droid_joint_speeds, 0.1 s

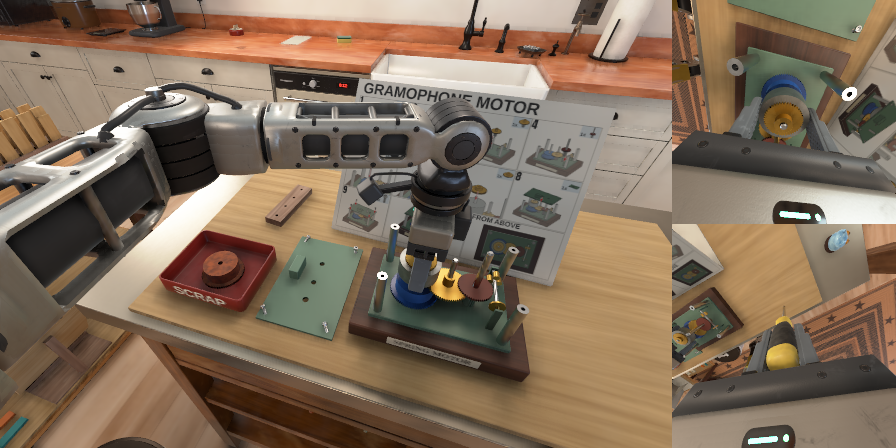R joints 127 65 -99 94 -73 113 -134, 403 -366 327, 2 -1 -100, -25 -97 1, 29. L joints 87 13 -89 85 87 -90 -18, 456 6 107, 0 0 -100, 100 1 0, 60. Torso joints 490. Base. Head 18 41. Camera 120 26 461, 72 24 -66, 31 -95 0

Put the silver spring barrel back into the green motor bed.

[0.00, -0.01, 0.00, -0.01, 0.00, 0.00, 0.00, 0.83, -0.03, 0.00, -0.02, -0.03, -0.03, 0.03, -0.02, 0.55, 0.000, 0.000, 0.000, 0.00, 0.00, 0.00]
